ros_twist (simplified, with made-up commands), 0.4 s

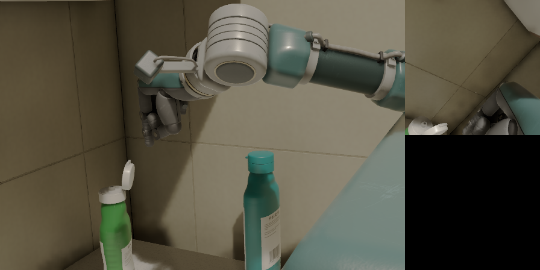R 494 -404 249, 38 -17 -91, 82 -38 42, 0, tips 21 44 80, 17 47 124, 6 44 74, -10 40 66, -22 38 60. Camera 79 194 419, 47 -85 -23, -88 -47 -5

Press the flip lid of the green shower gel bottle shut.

twist: {linear: {x: -0.001, y: 0.012, z: -0.044}, angular: {x: 0.00, y: 0.00, z: 0.00}}
gripper: {position: 0.000}
thumb: {thumb_x: 0.000, thumb_y: 0.000, thumb_z: 0.000}
index: {index_x: 0.000, index_y: 0.000, index_z: 0.000}
middle: {middle_x: 0.000, middle_y: 0.000, middle_z: 0.000}
ring: {ring_x: 0.000, ring_y: 0.000, ring_z: 0.000}
little: {little_x: 0.000, little_y: 0.000, little_z: 0.000}
